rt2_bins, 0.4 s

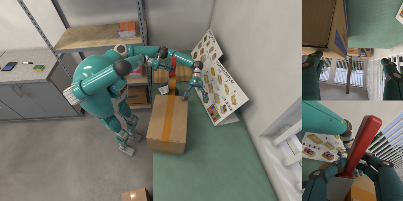R 440 246 319, 98 8 -17, 17 -68 71, 18, tips 0 -20 145, 12 19 148, -12 11 145. L 645 146 202, 22 -83 -51, 96 28 -4, 126, tips 0 75 146, 12 -74 147, -12 -74 147. Base. Camera 738 -532 1015, -34 53 -78, 89 45 -9

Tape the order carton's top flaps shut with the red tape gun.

0 131 116 131 180 144 131 250 128 128 128 128 128 128 128 129 129 128 128 128 128 128 128 0 128 128 128 128 128 128 128 128 128 128 128 128
